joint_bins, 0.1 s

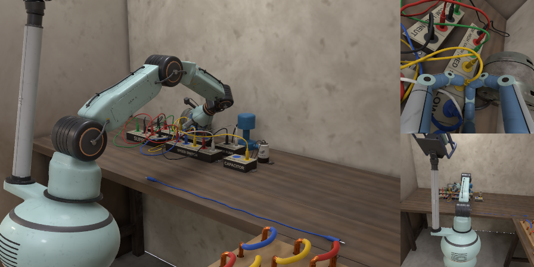R joints -1 48 60 55 70 -25, 633 200 62, 3 77 -64, 100 -1 4, 7, tips 0 -14 133, 9 6 130, -4 9 130. Torso joints 134. Base. Camera -760 -1102 560, 72 64 -26, 66 -75 -1

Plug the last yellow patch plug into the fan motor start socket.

126 126 127 120 126 134 0 128 124 130 132 130 130 124 130 131 128 128 128 128
